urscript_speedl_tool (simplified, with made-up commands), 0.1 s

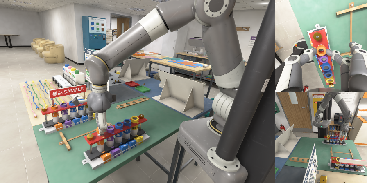R -133 392 529, 0 100 0, -40 0 92, 27, tips 0 -26 175, 30 98 176, 0 25 177, -30 98 176. Base. Camera 1347, 3 37 93, 100 -8 0

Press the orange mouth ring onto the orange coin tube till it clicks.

speedl(in_tool([-0.005, -0.008, 0.011, 0.00, 0.00, 0.00]), a=5)
rq_move(234)
set_thumb([0.000, 0.000, 0.000])
set_index([0.000, 0.000, 0.000])
set_middle([0.000, 0.000, 0.000])
set_ring([0.000, 0.000, 0.000])
set_base([0.000, 0.000, 0.00])
